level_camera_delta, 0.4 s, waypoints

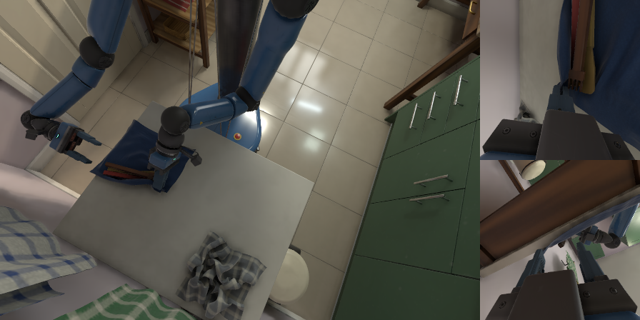R -445 740 246, 88 3 -47, 46 -31 83, 59. L -197 697 132, -31 71 -64, 31 71 63, 3. Base. Camera 1521, 8 95 30, 100 -8 0

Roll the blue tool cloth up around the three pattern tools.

R515476481495487524491 L500498500500500500497 B500500500
